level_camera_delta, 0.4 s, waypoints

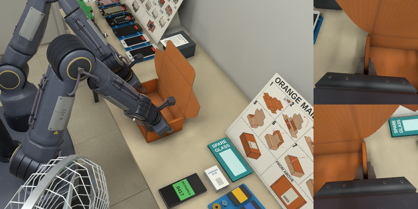R 73 936 686, 48 84 25, 45 1 -89, 9. L -31 934 886, 49 84 24, 45 0 -89, 9. Base. Camera 977, 2 76 65, 100 -3 0

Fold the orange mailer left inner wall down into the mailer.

R501522501500499499491 L501522501500499500491 B500500500
